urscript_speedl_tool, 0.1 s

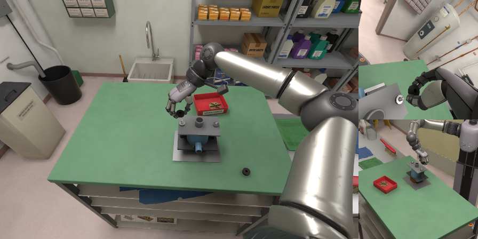R 2 415 402, -1 100 0, -94 -1 -35, 21, tips 13 21 104, 20 54 105, 5 55 105, -8 36 47. Base. Head -22 48. Camera 619, 0 74 67, 100 0 0

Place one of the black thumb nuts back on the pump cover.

speedl(in_tool([-0.002, -0.014, 0.036, -0.01, 0.00, -0.12]), a=5)
rq_move(237)
set_thumb([0.000, 0.000, 0.000])
set_index([0.000, 0.000, 0.000])
set_middle([0.000, 0.000, 0.000])
set_ring([0.000, 0.000, 0.000])
set_base([0.000, 0.000, 0.00])
set_head([0.00, 0.00])
